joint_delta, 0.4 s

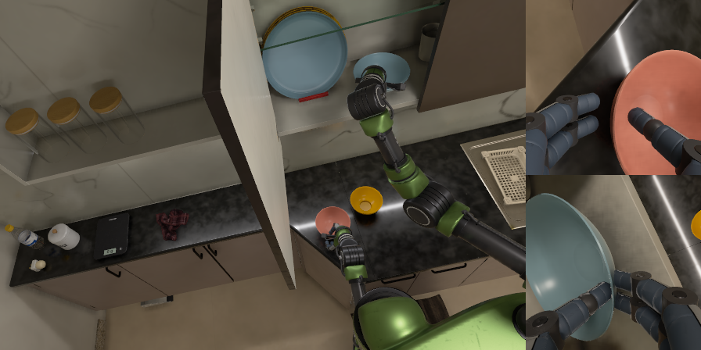R joints -37 79 66 -59 -87 -151, 735 57 665, 52 -27 -81, -74 33 -58, 0, tips 0 -9 145, 12 5 145, -12 4 146. L joints -3 -12 113 -7 -39 160, 534 250 63, 40 30 -86, 90 -33 30, 26, tips 0 22 146, 12 -21 147, -12 -21 147. Torso joints 702. Base. Camera -32 356 1474, 56 8 -83, -12 -98 -18

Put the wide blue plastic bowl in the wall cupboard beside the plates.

R499500500499501500500t500498500i500503500m500502500 L500500500500500500487t500492500i500507500m500507500 B500500500
